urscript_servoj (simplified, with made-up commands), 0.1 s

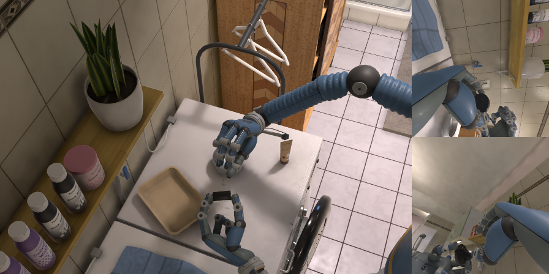R joints 102 5 18 58 -82 91 52, 788 65 320, 1 98 -20, 16 20 97, 54, tips 27 34 198, 42 114 199, 12 115 200, -18 65 107. L joints 73 58 79 109 -66 36 78, 762 170 271, 37 -85 37, -92 -27 29, 60, tips 27 -30 198, 42 -116 200, 11 -117 199, -19 -68 91. Torso joints 335. Camera 383 833 1728, 31 -49 -82, -89 -45 -7
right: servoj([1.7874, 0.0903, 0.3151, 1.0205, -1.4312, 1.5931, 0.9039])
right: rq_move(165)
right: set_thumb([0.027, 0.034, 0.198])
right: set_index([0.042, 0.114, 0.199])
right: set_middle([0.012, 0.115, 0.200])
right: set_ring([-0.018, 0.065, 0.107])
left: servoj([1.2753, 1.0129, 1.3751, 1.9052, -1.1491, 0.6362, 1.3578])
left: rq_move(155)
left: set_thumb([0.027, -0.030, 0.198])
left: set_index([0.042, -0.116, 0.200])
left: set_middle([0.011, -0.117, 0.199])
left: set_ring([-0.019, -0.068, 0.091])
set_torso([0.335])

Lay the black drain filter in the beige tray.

right: servoj([1.7991, 0.1317, 0.3132, 1.0100, -1.4627, 1.6109, 0.9407])
right: rq_move(147)
right: set_thumb([0.027, 0.026, 0.198])
right: set_index([0.042, 0.123, 0.199])
right: set_middle([0.012, 0.123, 0.200])
right: set_ring([-0.018, 0.065, 0.106])
left: servoj([1.3534, 1.0020, 1.3345, 1.8414, -1.1126, 0.4936, 1.2643])
left: rq_move(180)
left: set_thumb([0.028, -0.044, 0.196])
left: set_index([0.041, -0.110, 0.199])
left: set_middle([0.011, -0.109, 0.197])
left: set_ring([-0.019, -0.067, 0.091])
